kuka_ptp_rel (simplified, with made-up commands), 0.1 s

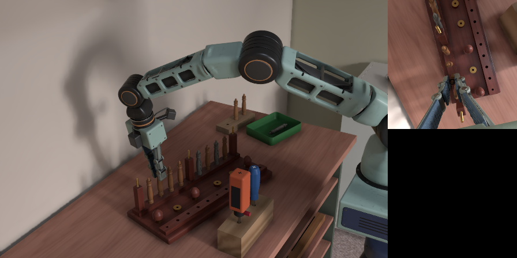R joints -32 57 -24 63 12 68 116, 620 158 122, -5 -19 -98, -97 24 0, 13. Torso joints 429. Base. Camera -139 1143 938, 47 -74 -48, -85 -52 -4

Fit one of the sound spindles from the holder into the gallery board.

PTP_REL {A1 0.04, A2 0.23, A3 0.04, A4 -0.04, A5 0.04, A6 -0.18, A7 0.01}
GRIP(6.7)
